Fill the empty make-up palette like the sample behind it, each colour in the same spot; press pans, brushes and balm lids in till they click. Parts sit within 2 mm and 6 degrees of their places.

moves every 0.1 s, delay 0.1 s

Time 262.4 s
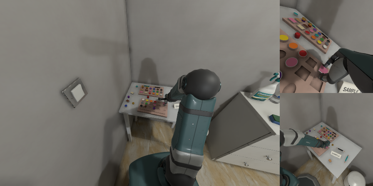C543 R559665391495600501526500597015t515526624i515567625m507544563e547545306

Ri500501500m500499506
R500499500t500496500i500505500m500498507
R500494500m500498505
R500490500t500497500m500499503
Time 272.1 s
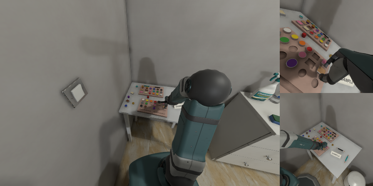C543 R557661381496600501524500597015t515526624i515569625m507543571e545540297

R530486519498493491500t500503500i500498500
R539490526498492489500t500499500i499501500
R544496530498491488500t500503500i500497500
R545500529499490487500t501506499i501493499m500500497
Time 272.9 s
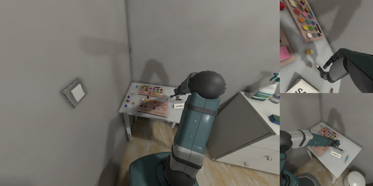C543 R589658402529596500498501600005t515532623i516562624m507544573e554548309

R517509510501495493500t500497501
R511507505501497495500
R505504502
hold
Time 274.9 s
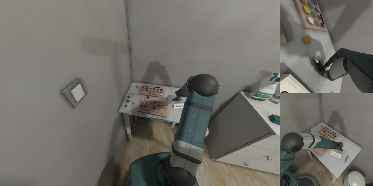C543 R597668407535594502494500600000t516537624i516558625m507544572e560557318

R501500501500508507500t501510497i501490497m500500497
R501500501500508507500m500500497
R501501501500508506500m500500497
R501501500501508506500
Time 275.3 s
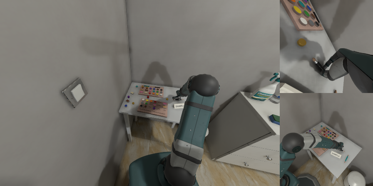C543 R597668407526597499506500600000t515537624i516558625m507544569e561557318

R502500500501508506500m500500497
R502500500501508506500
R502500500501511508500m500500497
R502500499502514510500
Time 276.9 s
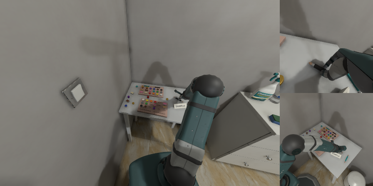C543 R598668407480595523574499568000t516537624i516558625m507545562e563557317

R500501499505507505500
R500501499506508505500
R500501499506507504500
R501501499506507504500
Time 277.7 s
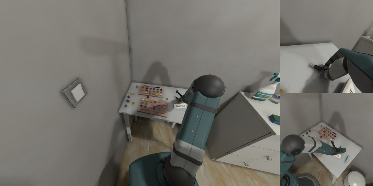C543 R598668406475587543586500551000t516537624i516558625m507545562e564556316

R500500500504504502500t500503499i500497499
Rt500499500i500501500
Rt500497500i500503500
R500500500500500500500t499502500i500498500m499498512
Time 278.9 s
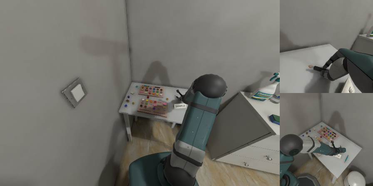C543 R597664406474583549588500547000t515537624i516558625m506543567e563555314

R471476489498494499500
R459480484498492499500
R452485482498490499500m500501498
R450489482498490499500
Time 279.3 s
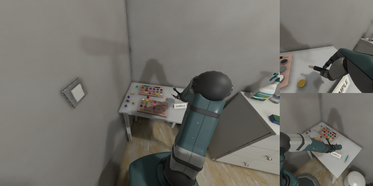C543 R584655400471585544584500555000t515537624i516558625m506543565e556547306

R449493482497489499500
R451495483498489499500
R468497489499493499500
hold
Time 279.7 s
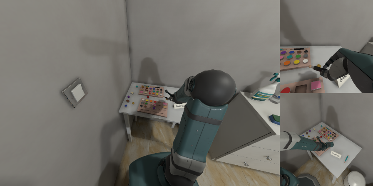C543 R564652392467587537575499567000t515537624i516558625m506544563e548541297

R496500501
hold
hold
hold
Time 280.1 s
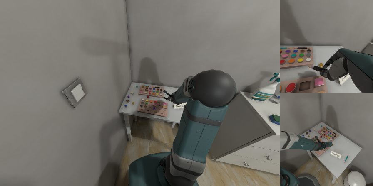C543 R563651392467587537574500567000t515537624i516558625m506544563e547540296

R479500492499495499500
R458500484498490499500
R449500480498487498500
R449502481498486498500t502511497i501491497m500501499
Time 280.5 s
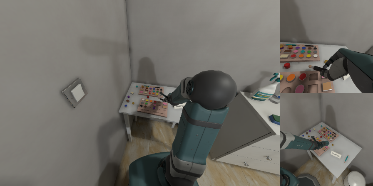C543 R552651387465588532567500574000t515537624i516558625m506544563e544539293

R449505482498486498500
R447507481499486499500
R447510481499485499500
R449512482499485499500
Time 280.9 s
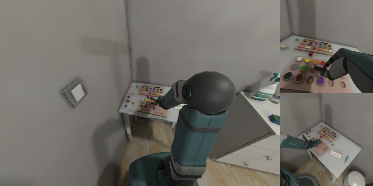C543 R531654379462590523551499586000t516537624i516558625m506545562e539537289

R458514485498488499500
R469515489499491499500
R479513493499494500500
R487509496500496500500
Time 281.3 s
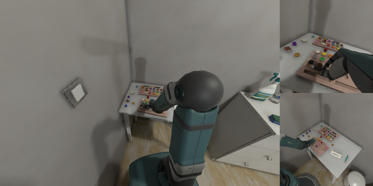C543 R516660373461591515536500593000t516537624i516558625m506545562e535538291

R494505498
hold
hold
hold
R499502499499497498500
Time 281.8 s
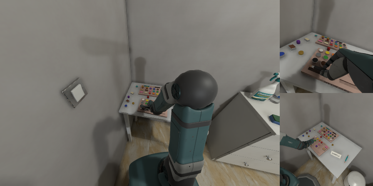C543 R513662372461591514534500594000t516537624i516558625m506545562e534539293

R500505498498495495500
R500505499
R500504500
hold
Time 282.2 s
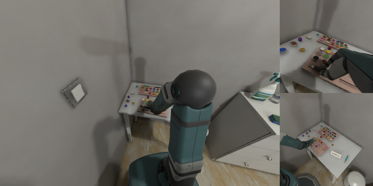C543 R513663372464593511530500595000t516537624i516558625m506545562e534539294

R500501501
R501500502
R501500503
hold
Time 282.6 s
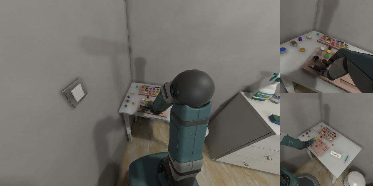C543 R513664372464593511530500595000t516537624i516558625m506545562e533540295

hold
R500502499
R500504498
hold
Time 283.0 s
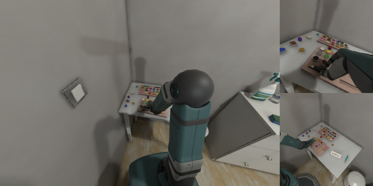C543 R513664372464593511530500595000t516537624i516558625m506545562e533540296

hold
hold
R500496500
R500493500
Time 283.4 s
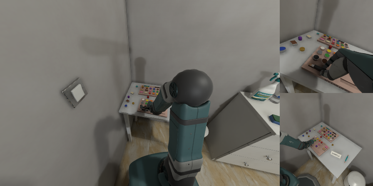C543 R513665372464593511530500595000t516537624i516558625m506545562e533540296

R501494500
R501496500
R501499500
R500502500
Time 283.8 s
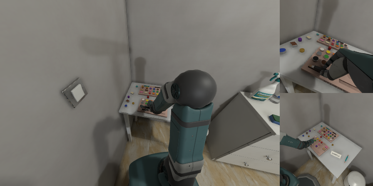C543 R514663372464593511530500595000t516537624i516558625m506545562e534539294

R500505500
R500505500
R500503500
R501501501
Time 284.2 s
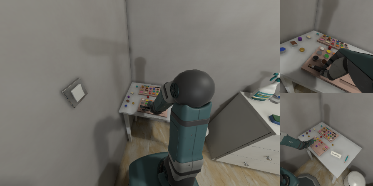C543 R514664372465593511530500595000t516537624i516558625m506545562e534540295

R501500502
R501500503
hold
R500501501
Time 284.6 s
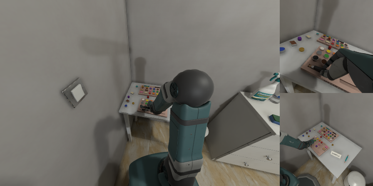C543 R514664373465593511530500595000t516537624i516558625m506545562e534540296

R500501500
R500502499
hold
hold
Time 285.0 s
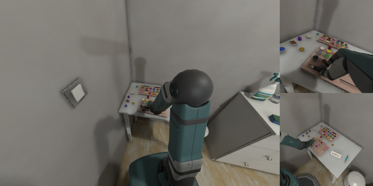C543 R514665372465593511530500595000t516537624i516558625m506545562e533540296

hold
Rt501505499i501495499
Rt499500500i500499500
Rt500498500i500502500
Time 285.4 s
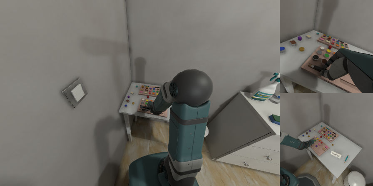C543 R514665372465593511530500595000t516537624i516558625m506545562e533540296

Rt500497500i499503500
hold
hold
Rt500498500
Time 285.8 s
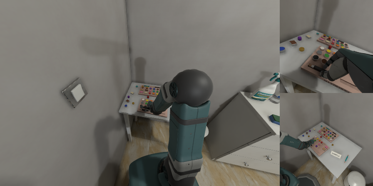C543 R514665372465593511530500595004t516534625i516561626m506545562e533540296

hold
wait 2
R500497499t500494500i500504500m500500502
R500491499m500497505
R500490500t500496500m500497506
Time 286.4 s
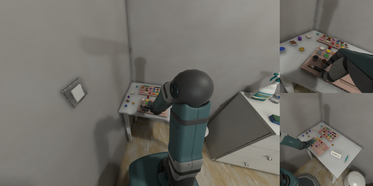C543 R514664372465593511530500595009t516530625i515563626m507545563e534540296

Rt500499500m500499508
Rt500501500
R500500500m500501504
Rm500500502
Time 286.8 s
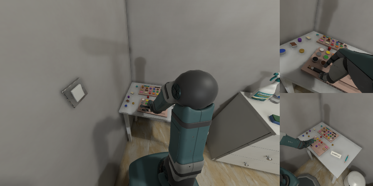C543 R514662372465593511530500595011t515528625i515566626m507543572e534539293

R504494501500500499500t500489500i500511500m500500502
R512485502499501498500t500487500i500513500
R524479503499503497500
R538480505498505495500
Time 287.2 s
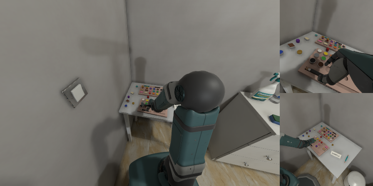C543 R517658373466594511531500595026t515519625i515576626m507543574e535538290

R547484507498506495500
R551488507498507495500
R552492507498507495500
R554494507498506495500
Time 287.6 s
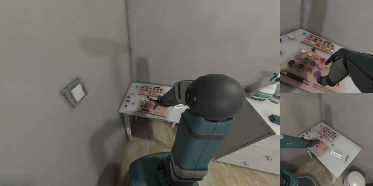C543 R536652375474596511540500592030t515516625i515578626m507543574e539536284

R555496507498506495500
R555497507498506495500
R555499507497506495500
R555500507497506495500
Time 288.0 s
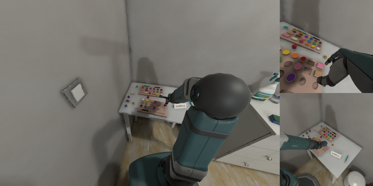C543 R558650379481598510548500588030t515516625i515578626m507543574e543537285

R555501507498505495500
R555502507498505495500
R554503507498504496500
R555504506497504496500
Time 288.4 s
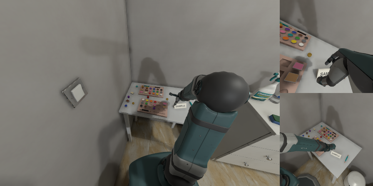C543 R581650382488599507554500584030t515516625i515578626m507543574e549539291

R555506506497503495500
R554508506498502495500
R552511507498502496500
R551513506498502496500
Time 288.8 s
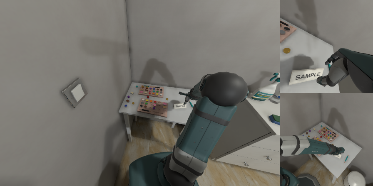C543 R603653385494600504558500582030t515516625i515578626m507543574e557543298

R546515505498501496500
R535515504498500497500
R523514502499500498500
R513511501500500498500
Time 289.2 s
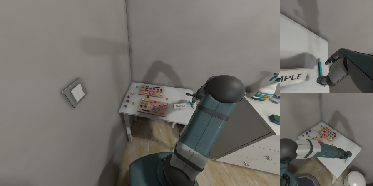C543 R620659387498600500559501581030t515516625i515578626m507543574e567550305

R507507500
hold
hold
hold
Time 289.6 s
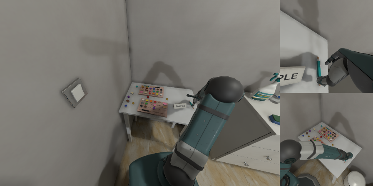C543 R623662388500600500559500581030t515516625i515578626m507543574e569552307

R500500500
R500501501
R499505505500499500500
R497509509500498500500
R498512507
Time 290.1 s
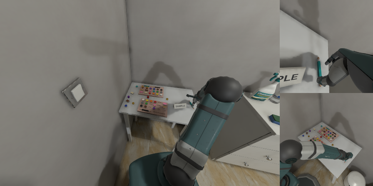C543 R622663389500600500558500581030t515516625i515578626m507543574e570553308

R499511503
R500508500
R500506500
R505503499500501500500
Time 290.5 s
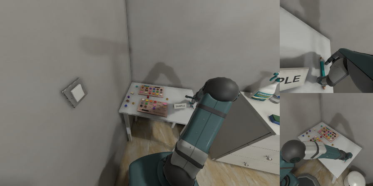C543 R622668390500600500557500582030t515516625i515578626m507543574e571556311

R510501498500502500500
R513500498500502500500
R514500499500502500500
R514500499500502500500
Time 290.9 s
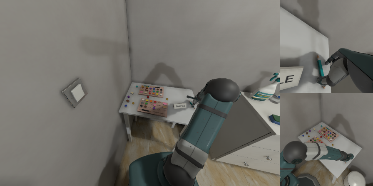C543 R626668390500600500559500580030t515516625i515578626m507543574e573557311

R513500499500502500500
R508499500
R503500500500501500500
R499500499503505503500
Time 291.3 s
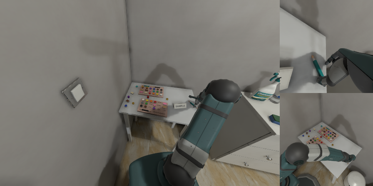C543 R630668390500600500561500579030t515516625i515578626m507543574e575558311

R497500498506511506500
R497499498507513507500
R496500498507513507500t500507500i500494500
R496500499508513507500
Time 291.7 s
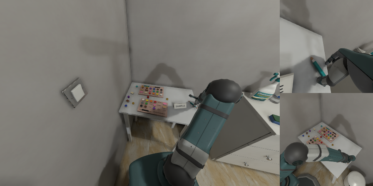C543 R629668389492599509572500569030t515516625i515578626m507543574e575557311

R496501498508513507500i500494500
R496500498508513506500t500504499i500496499
R496501498508512506500t500507498i500492498m500500498
R498500499505507503500t499500500i500499500m500500501
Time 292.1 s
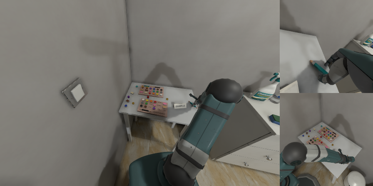C543 R627668389486596523584500554019t516523624i515571625m507543574e574556310

R499500499502502501500
hold
hold
R500500500501502501500t500504500i499494500
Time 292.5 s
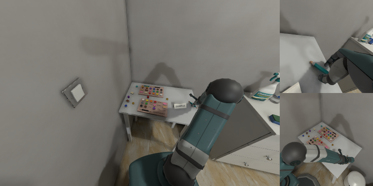C543 R626668389485595526587500550019t515523624i515571626m507543575e574556309

R500500500502503501500t500505500
R500500499502502501500i500494500
Rt500504500i501493500
R500500500t500504500i501494500
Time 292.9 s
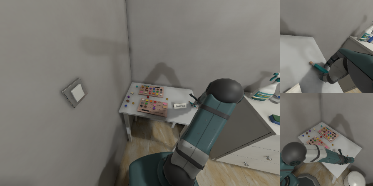C543 R626668389484594529588500548012t515527624i515565626m507543575e574556309

Rt500504500i501493500
Rt500504500i501493500
Rt500504500i501494500
Rt500504500i501493499
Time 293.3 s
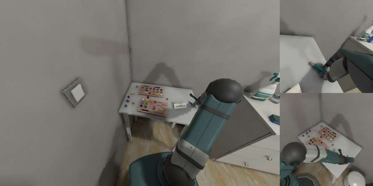C543 R626668389484594529588500548003t515532624i516557626m507543575e574556309

Rt500501500i500496499m500500499
Rt501505498i501493497m500500498
Rt501510497i502490496m500500497
Rt501512496i502490496m500500497
